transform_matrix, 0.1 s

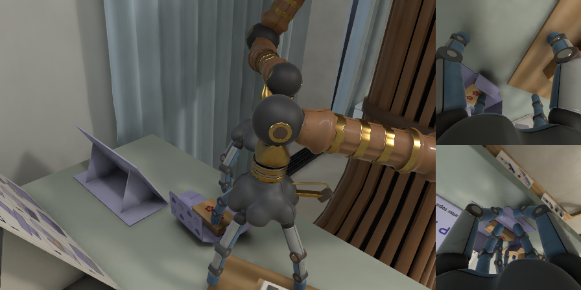R 550 -77 31, 44 4 -90, -8 100 0, 39, tips 0 -29 179, 28 0 179, 0 29 179, -29 0 179. L 639 105 37, 1 -5 -100, -17 98 -5, 195, tips 0 109 179, 109 0 179, -1 -108 180, -110 0 179. Camera 1006 492 568, -50 -71 -50, -83 55 4
right matrix: -0.895 -0.083 0.438 0.550 -0.074 0.997 0.038 -0.077 -0.439 0.001 -0.898 0.031; gripper: 0.039; thumb: 0.000 -0.029 0.179; index: 0.028 0.000 0.179; middle: 0.000 0.029 0.179; ring: -0.029 0.000 0.179
left matrix: -0.985 -0.172 0.014 0.639 -0.172 0.984 -0.048 0.105 -0.005 -0.050 -0.999 0.037; gripper: 0.195; thumb: 0.000 0.109 0.179; index: 0.109 0.000 0.179; middle: -0.001 -0.108 0.180; ring: -0.110 0.000 0.179

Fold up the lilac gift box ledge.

right matrix: -0.896 -0.083 0.436 0.558 -0.074 0.997 0.038 -0.076 -0.437 0.002 -0.899 0.039; index: 0.028 0.000 0.178; ring: -0.028 0.000 0.179
left matrix: -0.988 -0.155 -0.007 0.635 -0.156 0.988 0.021 0.106 0.004 0.022 -1.000 0.028; gripper: 0.183; middle: 0.005 -0.087 0.185; ring: -0.109 0.000 0.179
